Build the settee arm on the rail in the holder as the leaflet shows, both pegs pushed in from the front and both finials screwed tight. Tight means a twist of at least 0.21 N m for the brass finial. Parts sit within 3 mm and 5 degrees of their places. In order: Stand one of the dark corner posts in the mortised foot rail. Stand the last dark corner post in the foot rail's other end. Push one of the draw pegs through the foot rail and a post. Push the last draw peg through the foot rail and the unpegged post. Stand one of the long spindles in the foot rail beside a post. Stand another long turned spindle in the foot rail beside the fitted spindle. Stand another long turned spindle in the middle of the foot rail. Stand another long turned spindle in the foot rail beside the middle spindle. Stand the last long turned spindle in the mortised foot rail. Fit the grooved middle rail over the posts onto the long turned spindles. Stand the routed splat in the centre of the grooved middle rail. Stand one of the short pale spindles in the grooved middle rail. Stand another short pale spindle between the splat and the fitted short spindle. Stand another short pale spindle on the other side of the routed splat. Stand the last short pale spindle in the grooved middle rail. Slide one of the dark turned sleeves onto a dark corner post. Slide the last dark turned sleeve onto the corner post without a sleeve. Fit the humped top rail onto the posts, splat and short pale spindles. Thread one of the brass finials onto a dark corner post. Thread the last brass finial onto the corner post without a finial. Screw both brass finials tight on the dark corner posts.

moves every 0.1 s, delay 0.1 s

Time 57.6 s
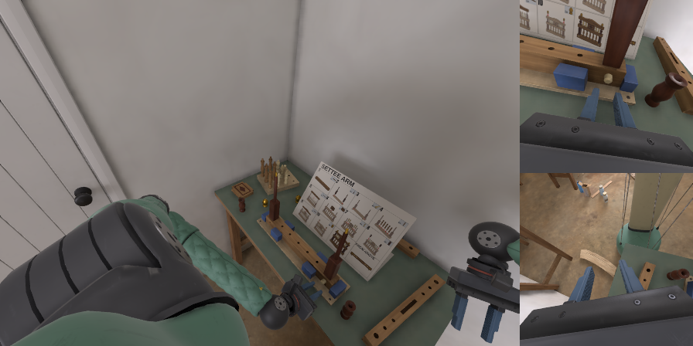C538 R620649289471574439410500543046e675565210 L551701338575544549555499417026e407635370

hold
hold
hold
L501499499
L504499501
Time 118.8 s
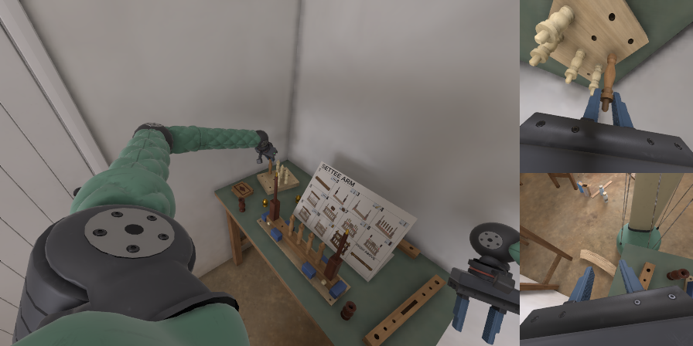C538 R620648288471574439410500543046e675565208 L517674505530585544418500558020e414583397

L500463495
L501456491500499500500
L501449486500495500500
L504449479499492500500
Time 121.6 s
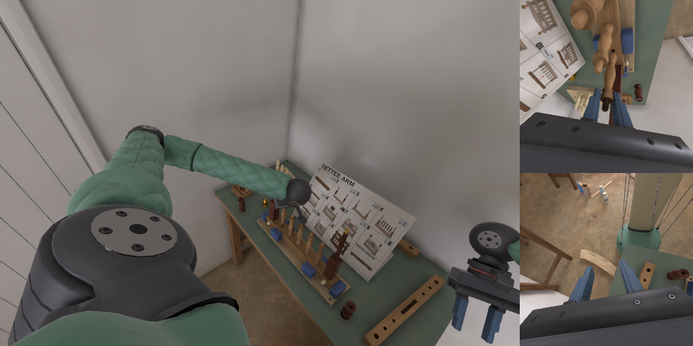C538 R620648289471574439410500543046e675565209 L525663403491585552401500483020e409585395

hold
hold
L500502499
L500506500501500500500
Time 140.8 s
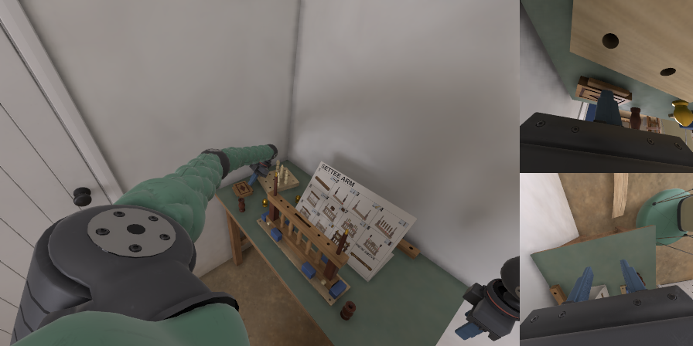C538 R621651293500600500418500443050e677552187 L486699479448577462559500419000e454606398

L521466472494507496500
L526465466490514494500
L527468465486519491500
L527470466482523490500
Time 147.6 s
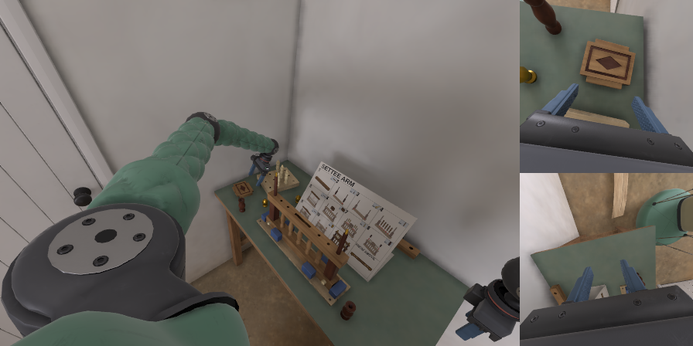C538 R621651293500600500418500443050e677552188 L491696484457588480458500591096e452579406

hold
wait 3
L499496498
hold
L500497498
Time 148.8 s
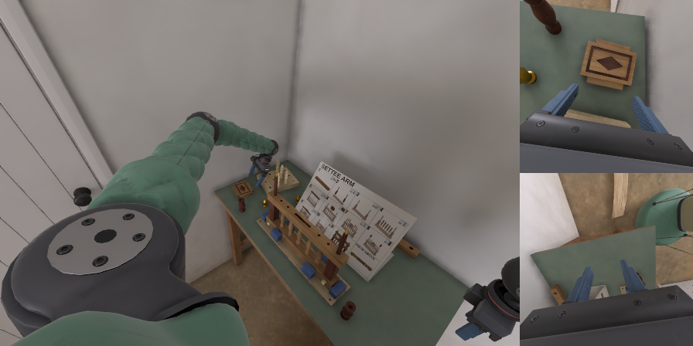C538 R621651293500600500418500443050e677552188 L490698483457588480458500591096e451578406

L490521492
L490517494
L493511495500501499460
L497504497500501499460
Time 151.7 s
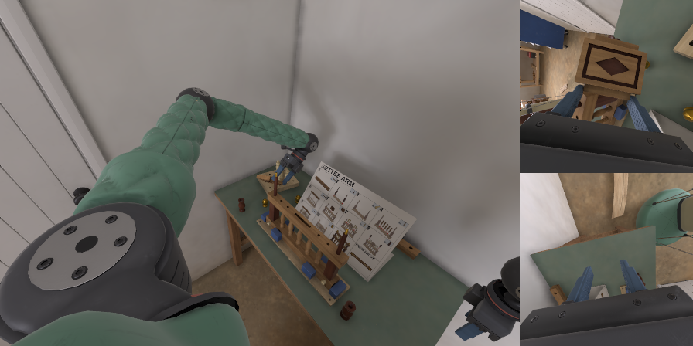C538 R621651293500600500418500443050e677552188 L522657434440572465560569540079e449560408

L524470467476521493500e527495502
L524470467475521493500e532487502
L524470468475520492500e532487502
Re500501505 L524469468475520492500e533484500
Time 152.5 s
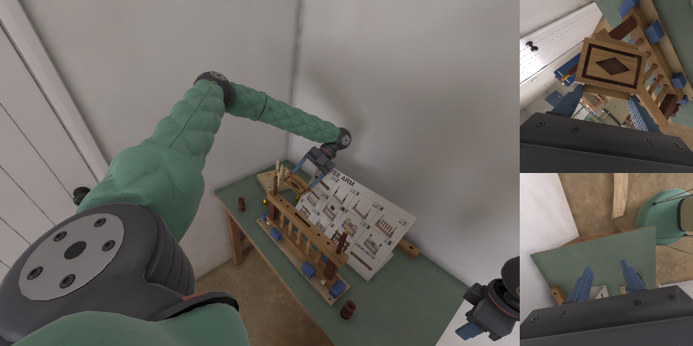C538 R621650293500600500418500443050e677552188 L542632406431557455572544447079e466547409

L508478461473517490500e524486498
L498485459475515490500e512495499
L488491456478512491500e500503500
L484495457484509494500e496507501
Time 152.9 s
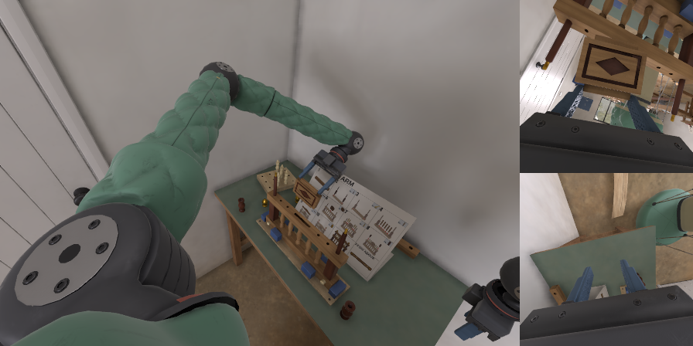C538 R621651293500600500418500443050e676553188 L543627392428550451562513422079e468543408

L485504467490505497500e498512501
L491509479495502498500e503512501
L496512491e509509500
L499508497e510507500
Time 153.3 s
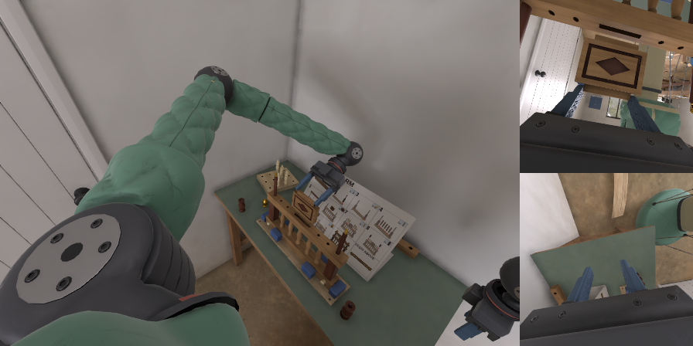C538 R621651293500600500418500443050e677553189 L539629380427547450556499417079e465546409

L500504499e509506500
hold
hold
hold
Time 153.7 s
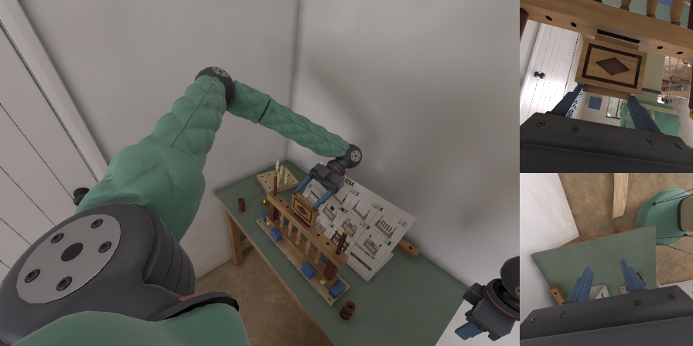C538 R621651293500600500418500443050e677552188 L538631380427547450557500418079e465546409

hold
hold
hold
L501499499
hold
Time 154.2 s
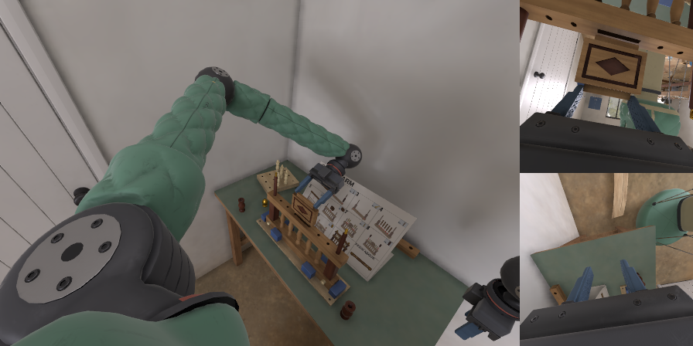C538 R621651293500600500418500443050e677552188 L538631380427547450557500418079e465546409

hold
hold
L500502498
L500506497
L500508497
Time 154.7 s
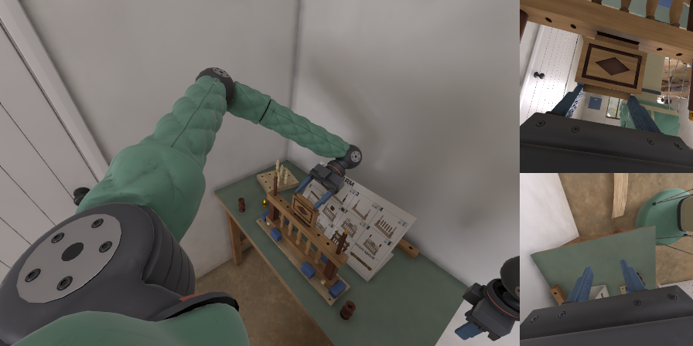C538 R621651293500600500418500443050e677552188 L539632380427547450557500418079e465547409

L500508498
L500508499
L500508499500500500500
L500505499
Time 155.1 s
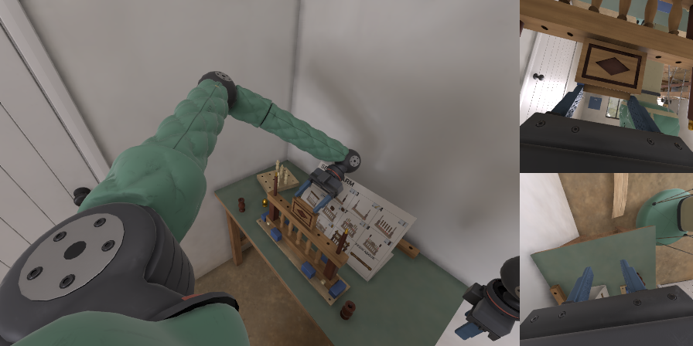C538 R621651293500600500418500443050e677552188 L539636380427547450557500418079e466549409

hold
hold
hold
L499502498501500500510
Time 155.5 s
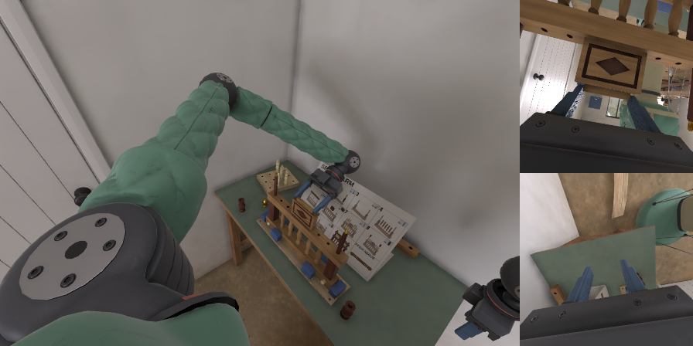C538 R621651294500600500418500443050e677552189 L539637380427546450557499418079e467550409

L499502498501500500509
hold
hold
L501498499
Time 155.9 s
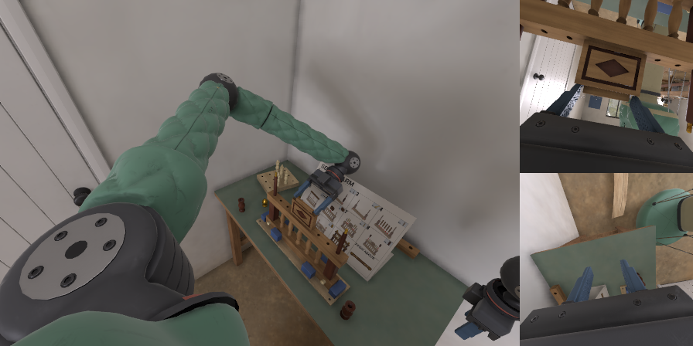C538 R621651293500600500418500443050e677552188 L539637380427546450557500418088e467550409

L503496501e514498499
L508493505
L513490509
L511493518502499499500
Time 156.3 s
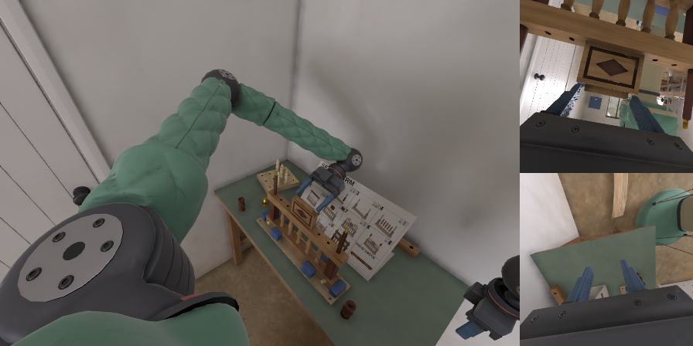C538 R621650293500600500418500443050e677552188 L541635382427546450557500418088e469548409

L502502531505496498500
L493511542510490498500e495503501
L488517545516483497500e487502501
L487519546520478496460e480499500
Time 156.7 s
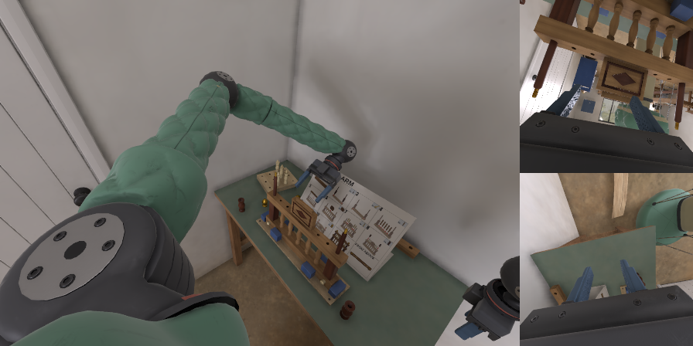C538 R621652293500600500418500443050e676553188 L541639396433553448565507424088e467550409

L487520544520476496460e478504500
L489517544520475496460e478505500
L489518544519473495469e480504500
L489520543517472495500
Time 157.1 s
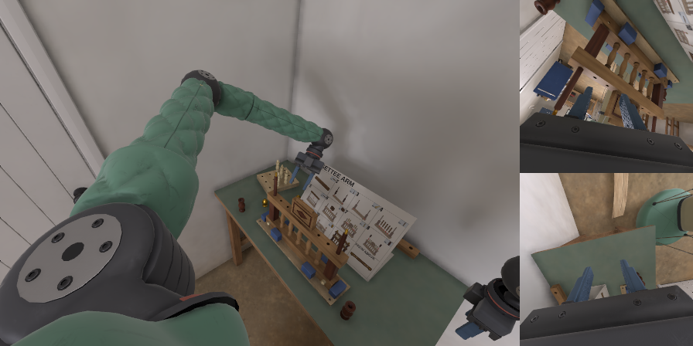C538 R621650293500600500418500443050e677552188 L537647415456572446588520456048e455549409

L490518544515471495500e478517499
L490518545513471495500e477522498
L489518544510471495500
L489517545509469495500
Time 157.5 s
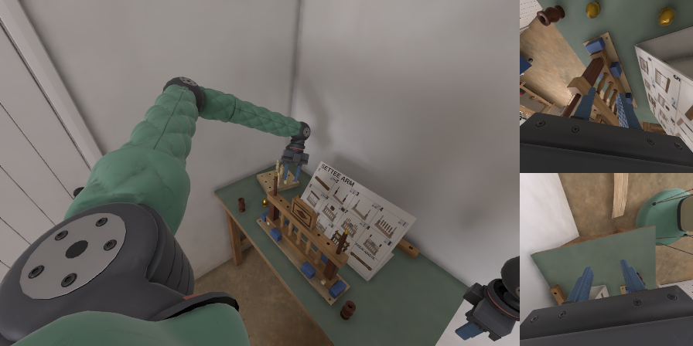C538 R621651293500600500418500443050e677552188 L533655435484585449598518500038e441553407

L490516544508469495500
L489516545506468494500e492512498
L490516545504468493500
L490516546502468492500
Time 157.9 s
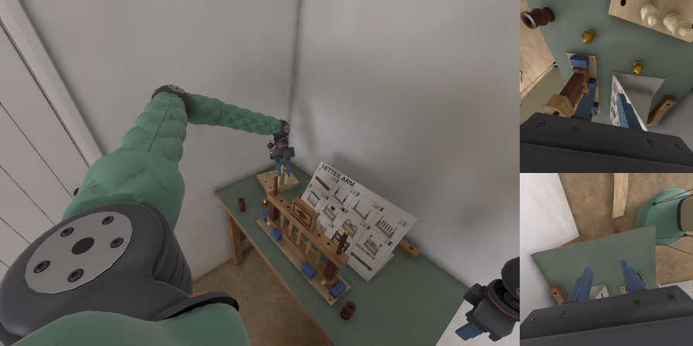C538 R621651293500600500418500443050e677552188 L528664457517589457586508550038e431559405

L489516547500468492500
L489516545500473492500e510521502
L489516543499480494500e521521503
L491515533500488496500
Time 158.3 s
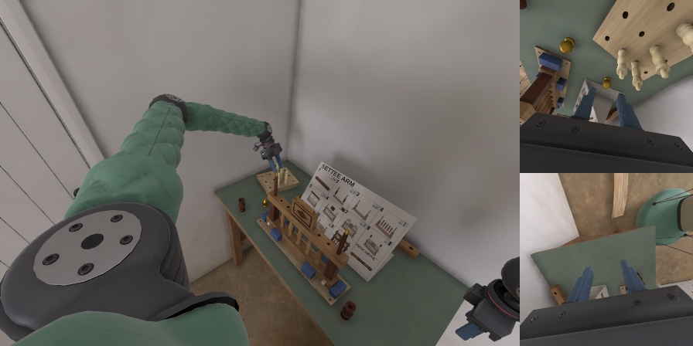C538 R622651293500600500418500443050e678552188 L524670475539586467564501577038e429564405

L496514515500495498500
L499510502
L501504498
hold
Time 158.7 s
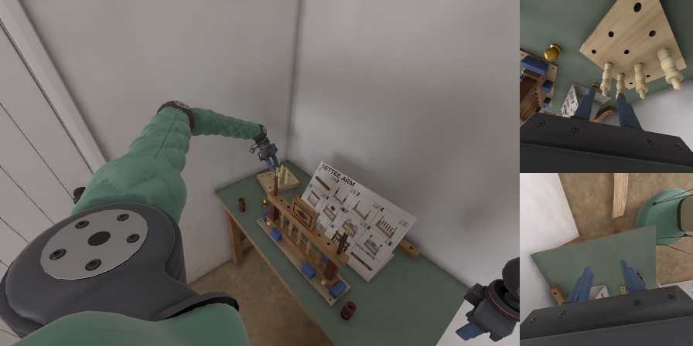C538 R622651293500600500418500443050e677552187 L522676481543585469558500582038e433570405

hold
hold
hold
L503503495
L506509492
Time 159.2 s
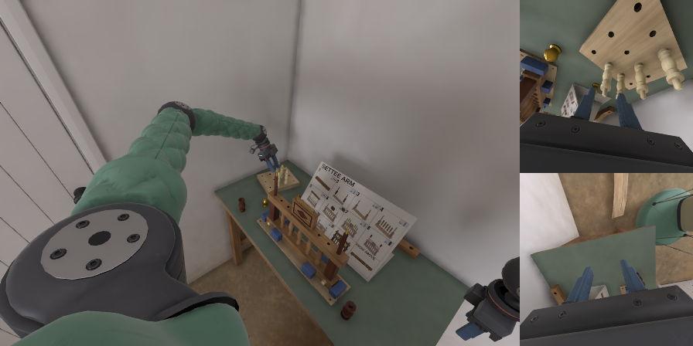C538 R622651293500600500418500443050e677552187 L523676481543585469558500582038e434570405

L510515490
L511517491500499500500
L508515492
L505509494
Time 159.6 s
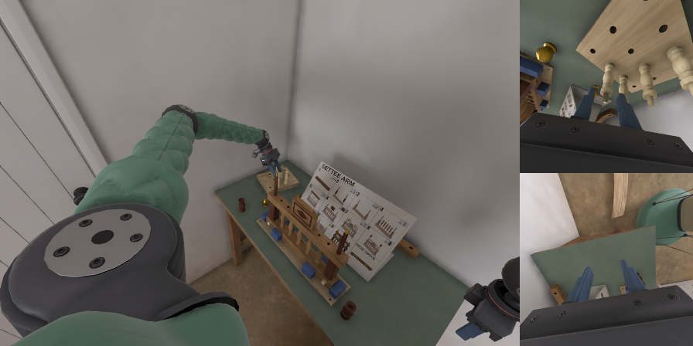C538 R622651293500600500418500443050e677552187 L526683478543585469558500582038e436573405

L502503496
hold
hold
L500497499501500500462
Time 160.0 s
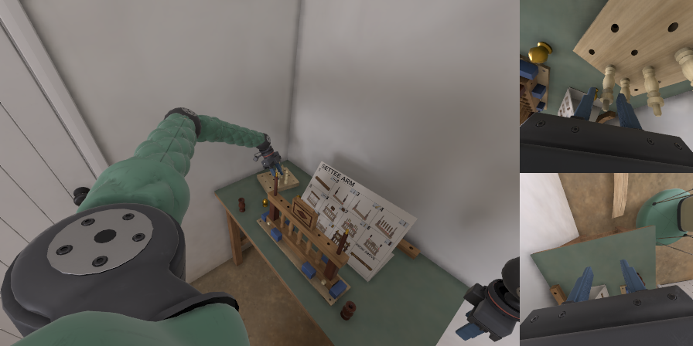C538 R621650293500600500418500443050e677552187 L527686477543585469557500582038e437574405

hold
L500498498500500500500
L500498498
hold
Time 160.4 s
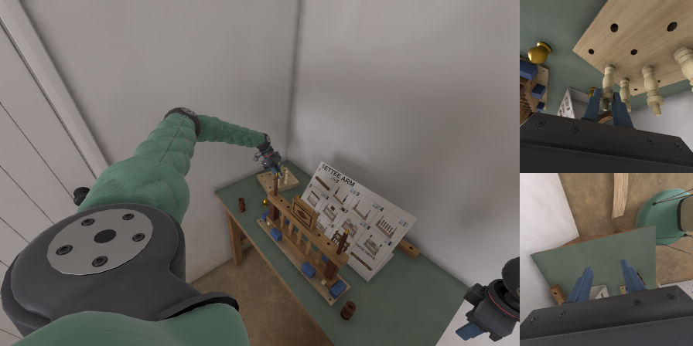C538 R621651293500600500418500443050e677552187 L528686477543585470557500582020e437574405

hold
L500495498
L500491498
L500484498
L500478497
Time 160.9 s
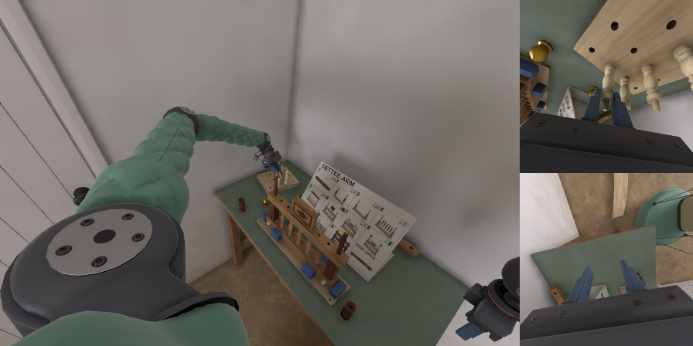C538 R621651293500600500418500443050e677552187 L528684477543585470557500582020e436574405

L503473490
L509471477500501500500e494488500
L516473464500502500500e492485499
L520474455500503500500e492487499
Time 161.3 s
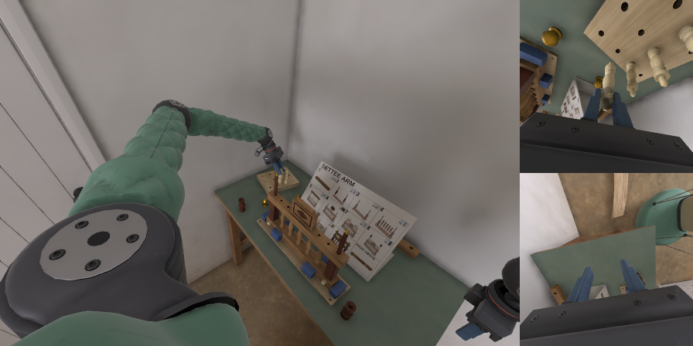C538 R622650293500600500418500443050e677552187 L531673469543585470558499581020e428566404

L521476451500503500500e493489499
L521477451500504500500e497491500
L522476450499505500500e501492501
L521476452499505500500e503492501
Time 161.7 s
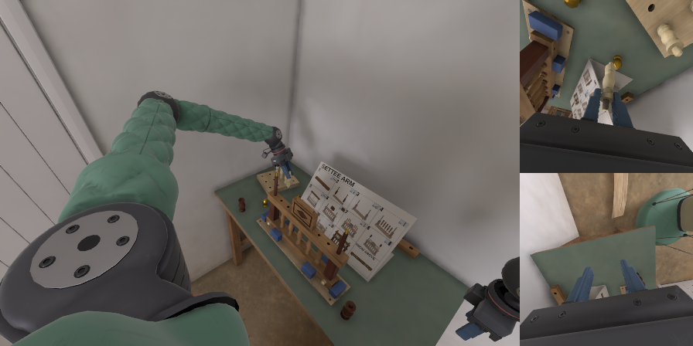C538 R622650293500600500418500443050e677552188 L539664451541585468562499579020e423561403

L521477452500505500500e505493502
L522476450500505500500e506493502
L521477449500505500500e508494503
L521475452500504500500e510493504
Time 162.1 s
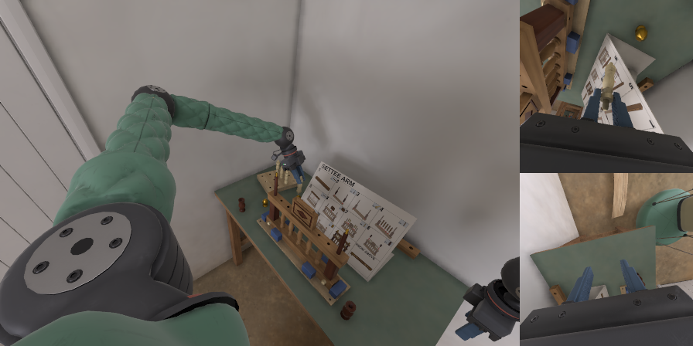C538 R622651293500600500418500443050e677553188 L548656431539585465567499574020e420557402

L521477451499504500500e514495504
L522476450499505500500e516495505
L522476450500505500500e518492505
L522476450500505500500e518491505
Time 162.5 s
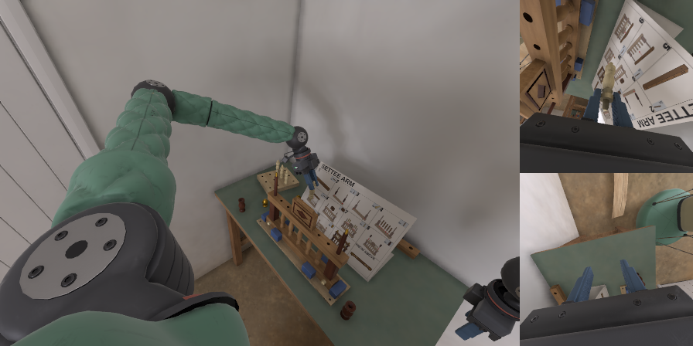C538 R621651293500600500418500443050e677553188 L557647411536585463572500570020e421554403

L521477451500505500500e522494506
L522476450499505500500e522493506
L518477449499505500500e523492506
L513481447500505500500e521494505
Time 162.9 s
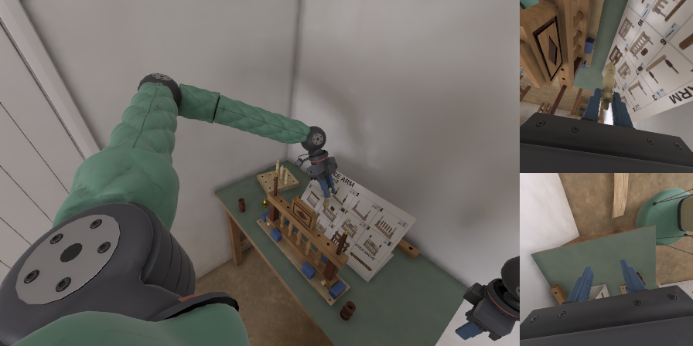C538 R621651293500600500418500443050e677552188 L566637390534585460576500564020e427549404

L504482447500505499500e513494502
L492488444499505499500e504498501
L482493447499504500500e498502499
L477494451500503500500e495499498
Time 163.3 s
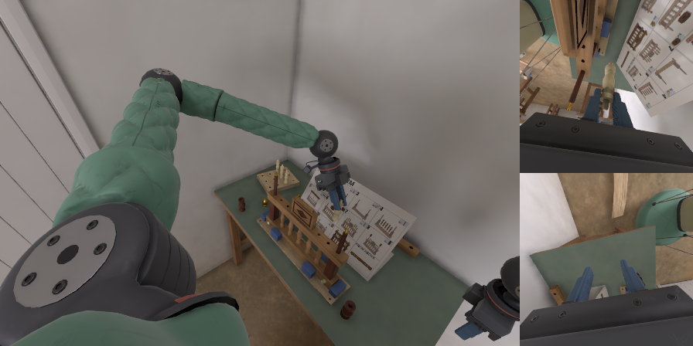C538 R621651293500600500418500443050e677553188 L566632368531585458581500559020e428548405

L478503459e494502499
L486505473499501500500
L492511485
L497512494
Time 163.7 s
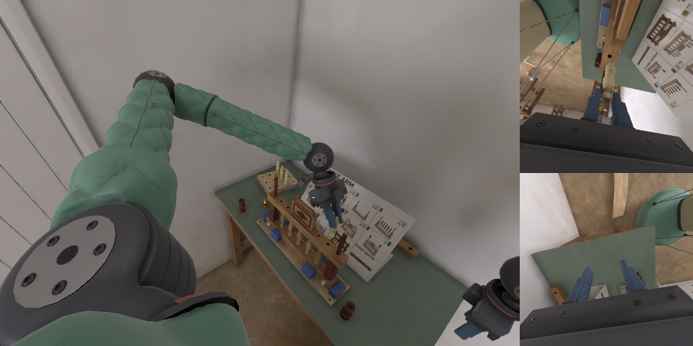C538 R622651294500600500418500443050e678553189 L559634354530585457582500557020e425548404

L500506498
L500501499
hold
hold
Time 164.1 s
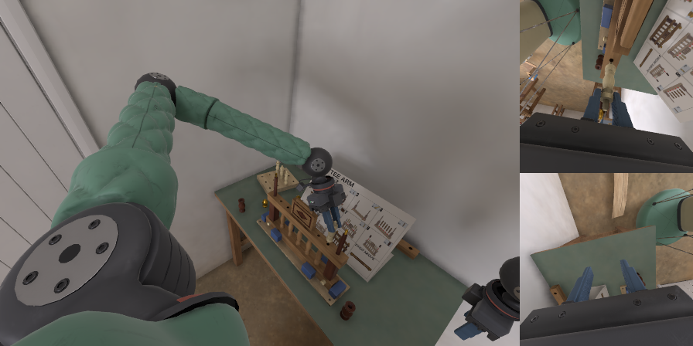C538 R621651293500600500418500443050e677553189 L558637354530585456582500557020e425549404

hold
L500503498501500500500
L500507498
L499509498
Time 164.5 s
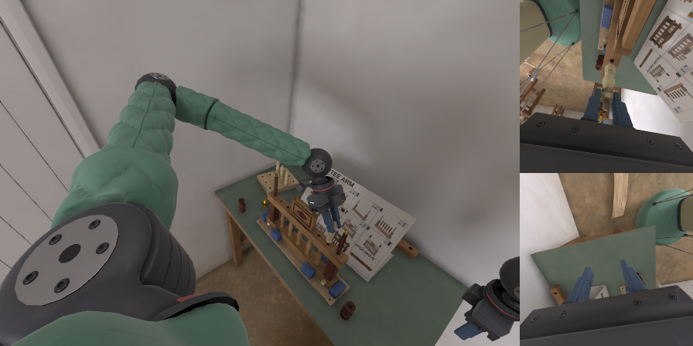C538 R621651294500600500418500443050e677553189 L558639354530585457582500557020e425550404

L499510498
L500510498
L500510498
L499506498
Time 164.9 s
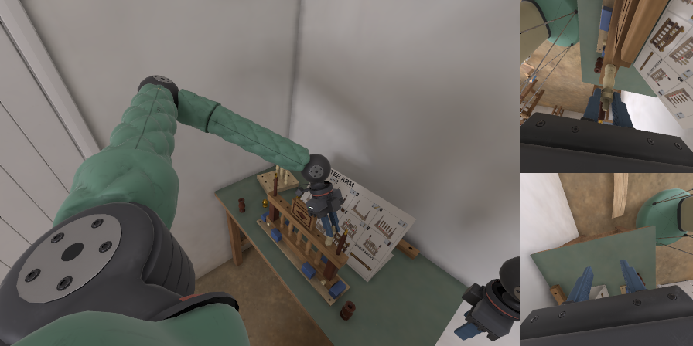C538 R621651294500600500418500443050e677553189 L558643353530585457582499557020e426551404

hold
hold
hold
L500500498500500500510
L500500498500500500509
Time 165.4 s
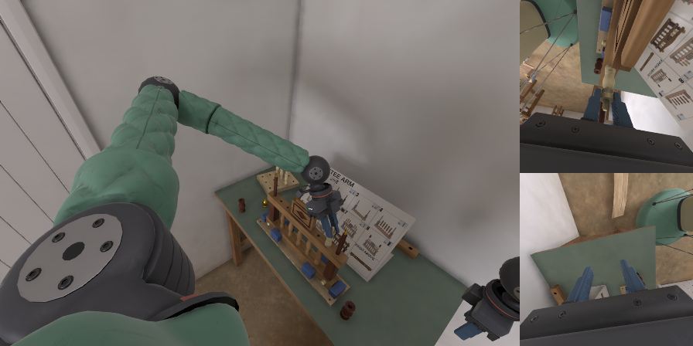C538 R621651294500600500418500443050e677553189 L558644354531585457582499557020e426552405

hold
hold
L498495500
L497490503
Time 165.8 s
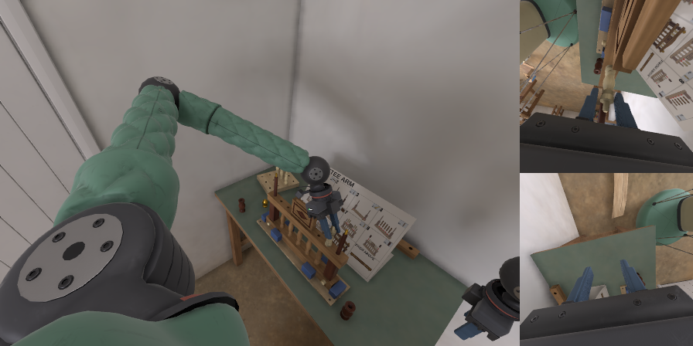C538 R621651294500600500418500443050e677553189 L558644353531585457582499557029e426552405

L494483507e496495498
L492477510e490492497
L490475519500499501500
L490479531501497502500
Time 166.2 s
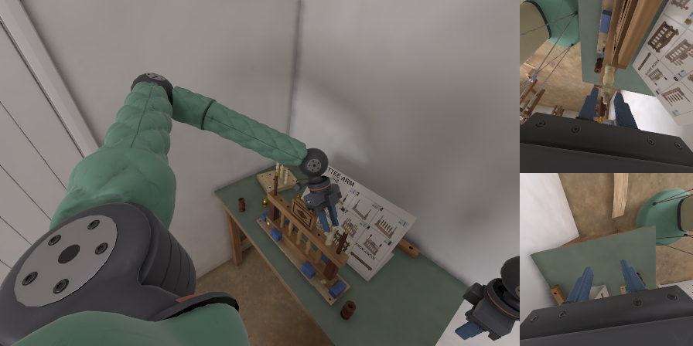C538 R621650293500600500418500443050e677552188 L556637357531585457582499557029e421549403

L490486542502493503500
L491491549502487505500e489497496
L492493552503481507508e492495497
L492493554504477507500e494494497
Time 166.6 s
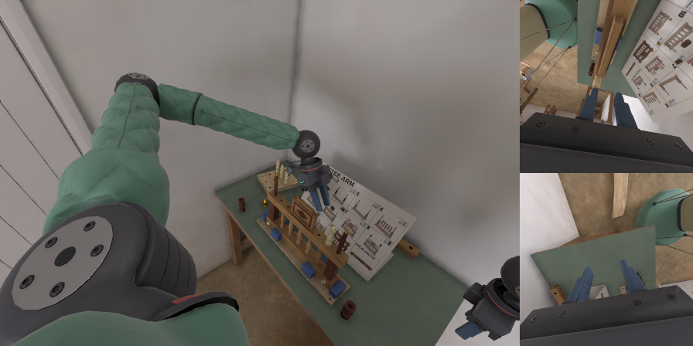C538 R622650294500600500418500443050e678552189 L552631374531587462576502565029e413548400

L491493554504475507500e495495498
L491493554504474506500e498496499
L491495554504474505500e501497500
L491499553504474504500e501498500
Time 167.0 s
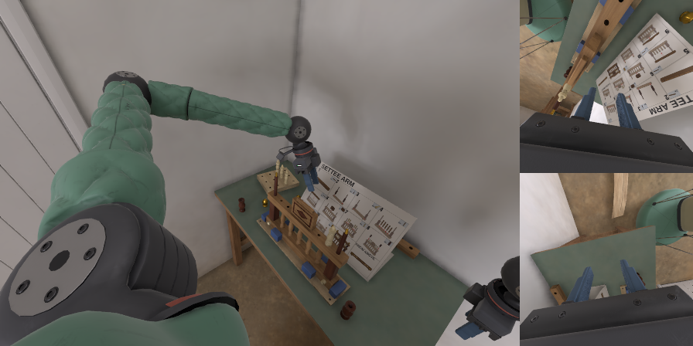C538 R622651293500600500418500443050e677553189 L548629400534592480544504590037e407547397

L491504553504473503500
L492509551504473502500
L492516549504473501500
L492523547504472500500
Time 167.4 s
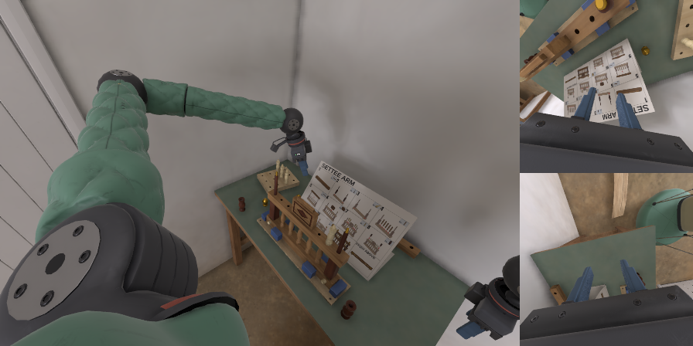C538 R622650293500600500418500443050e678552188 L545631423535594497506501600037e406547397

L493528545504473499500e515500507
L493531544504473498500
L493530542504475497500
L492532542504474496500
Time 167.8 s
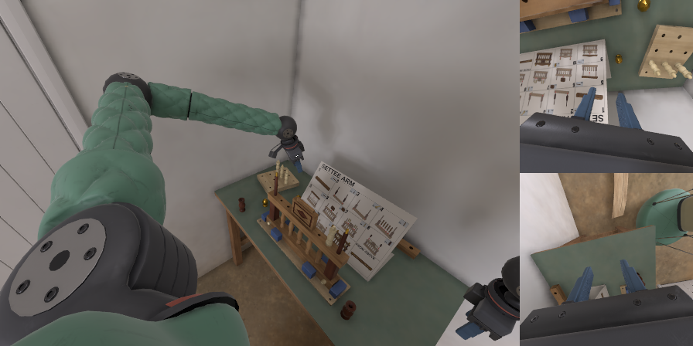C538 R622650293500600500418500443050e678552188 L542642440534593513472497596037e408548398

L493531542505474494500
L493530541505475493500e523507509
L493530541504476493500
L494530541504478493500
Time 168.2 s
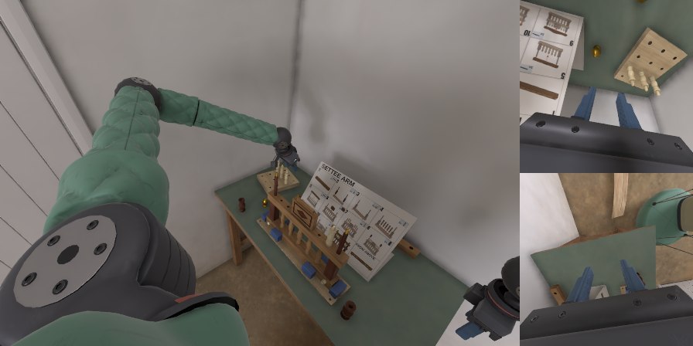C538 R622650293500600500418500443050e677552188 L539656459533589531438496578037e413551400

L493530539503483494500
L493530536503488495500
L496524525502494497500
L498519511e519515505
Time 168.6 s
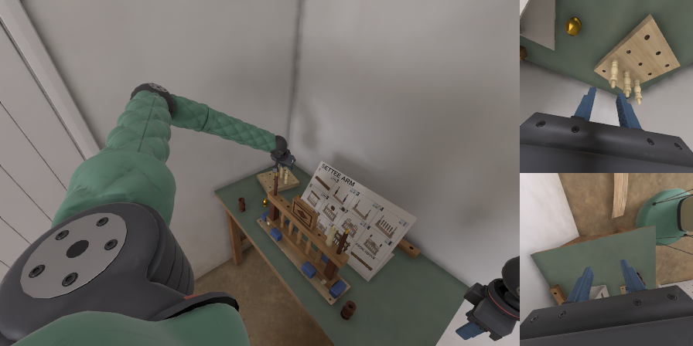C538 R622650293500600500418500443050e677552188 L536669476531585542420499560037e421556403

L500511501e512516503
Le509509502
hold
hold
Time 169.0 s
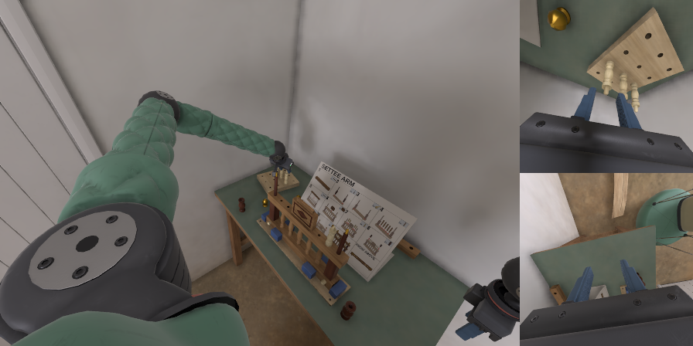C538 R621651293500600500418500443050e677552188 L535675479531585543419500558037e423561403

L500500498500499500500
hold
hold
hold
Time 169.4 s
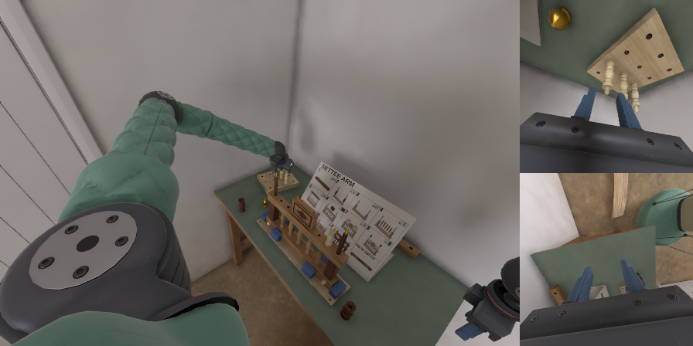C538 R622651293500600500418500443050e677553188 L536676479531585543418500558037e423562403

hold
hold
L499497498
L499497498
hold
